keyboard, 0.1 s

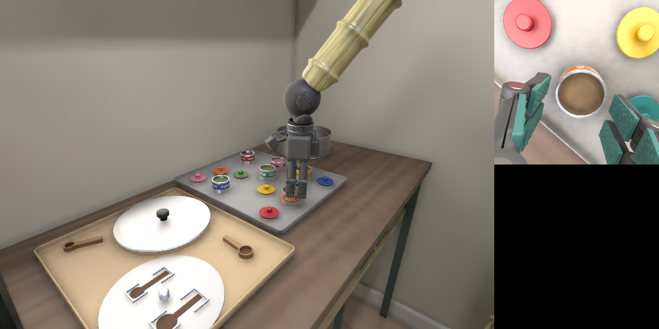R 128 353 669, 0 100 -1, 21 1 98, 64. Base. Camera 408, -1 40 92, 100 1 0

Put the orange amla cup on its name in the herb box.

> d1 f2
